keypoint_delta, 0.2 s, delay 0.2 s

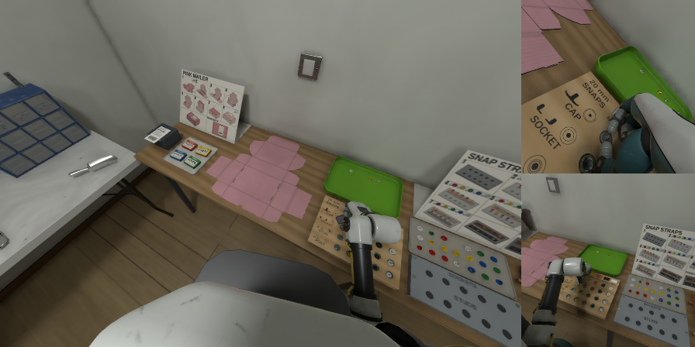R 342 678 272, -1 100 0, 20 0 98, 6, tips 17 32 107, 18 61 108, 6 44 63, -10 43 56, -22 41 51. Base. Camera 1498, 0 80 60, 100 0 0

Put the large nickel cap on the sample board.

R505467498494501476504500525t497481507i497524511m500499507r500498507l500499503 B500500500
